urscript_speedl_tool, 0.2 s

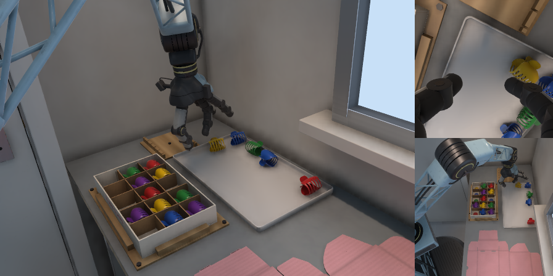R -63 438 879, 6 100 5, 57 -7 82, 54, tips 0 -40 176, 30 122 159, 0 37 178, -30 124 157. Base. Camera 527, -4 46 89, 100 8 0

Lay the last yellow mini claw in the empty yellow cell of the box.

speedl(in_tool([0.001, 0.198, 0.032, -0.07, -0.13, 1.75]), a=5)
rq_move(165)
set_thumb([0.000, 0.000, 0.000])
set_index([0.000, 0.004, -0.005])
set_middle([0.000, 0.000, 0.000])
set_ring([0.000, 0.000, 0.000])
set_base([0.000, 0.000, 0.00])
